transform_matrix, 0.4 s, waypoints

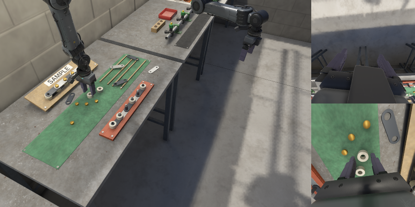R -35 -505 894, 0 0 -100, -96 -26 0, 45. L 526 185 1041, 0 0 -100, 0 -100 0, 94. Base. Camera 831 -975 1726, -45 54 -71, 76 65 2
right matrix: 0.263 -0.965 0.002 -0.035 -0.965 -0.263 -0.002 -0.505 0.002 -0.001 -1.000 0.894; gripper: 0.045
left matrix: 1.000 0.000 0.000 0.526 0.000 -1.000 0.000 0.185 0.000 0.000 -1.000 1.041; gripper: 0.094
base: 0.000 0.000 0.000

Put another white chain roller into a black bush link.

right matrix: 0.264 -0.964 0.001 -0.035 -0.964 -0.264 -0.001 -0.505 0.001 -0.001 -1.000 0.869
